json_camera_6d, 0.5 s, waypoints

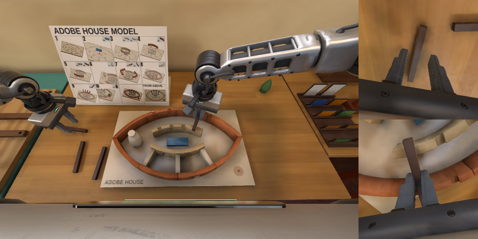R 69 -13 516, 0 53 85, -94 -30 18, 11. L -414 23 544, 0 53 85, -14 84 -52, 34. Base. Head 0 58. Camera 517, 0 -53 -85
{"right": {"position": [0.069, -0.013, 0.516], "rotation": [-0.348, 0.795, -0.496, -0.938, -0.295, 0.184], "gripper": 0.011}, "left": {"position": [-0.414, 0.023, 0.544], "rotation": [0.990, 0.121, -0.078, -0.144, 0.839, -0.525], "gripper": 0.034}, "base": [0.000, 0.000, 0.000], "head": [0.001, 1.012]}

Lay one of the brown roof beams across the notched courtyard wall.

{"right": {"position": [0.072, -0.011, 0.520], "rotation": [-0.355, 0.794, -0.493, -0.923, -0.381, 0.052], "gripper": 0.000}, "left": {"position": [-0.414, 0.022, 0.544], "rotation": [0.990, 0.121, -0.078, -0.144, 0.839, -0.524], "gripper": 0.034}, "base": [0.000, 0.000, 0.000], "head": [0.000, 1.011]}
